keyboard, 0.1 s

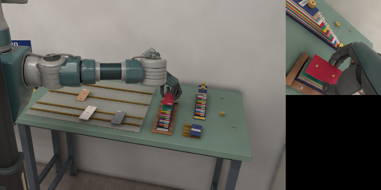R 161 694 1278, 1 100 0, 98 -1 -21, 43, tips 15 17 125, 24 74 126, 6 74 126, -10 40 63, -21 39 57. Base. Camera 768, 2 48 88, 100 -4 0

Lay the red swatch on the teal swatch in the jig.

> f1 w1 x15
